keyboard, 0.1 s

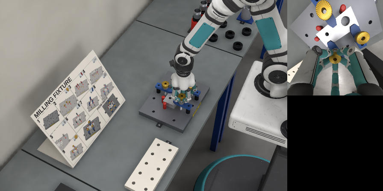R 135 1377 1171, 1 100 0, 88 -1 -48, 26, tips 0 -21 145, 21 -7 145, 12 17 145, -12 18 145, -20 -7 146. Base. Camera 1497, -2 76 65, 100 2 0

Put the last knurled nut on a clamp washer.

> x15
